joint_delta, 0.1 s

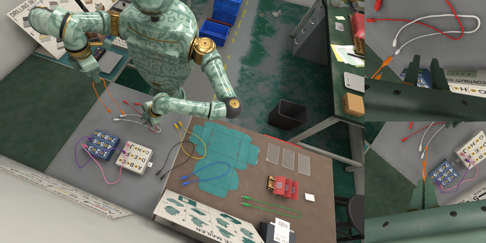R joints 128 21 -79 87 -122 144 46, 461 -82 360, 0 -1 -100, 51 86 -1, 2. L joints 93 46 -88 124 -118 71 -158, 444 72 96, 13 -48 -87, 61 73 -31, 21. Torso joints 257. Base. Camera 760 350 875, -44 -11 -89, -36 93 6

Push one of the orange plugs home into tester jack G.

R491484502463473509615499 L513479495508456490495500
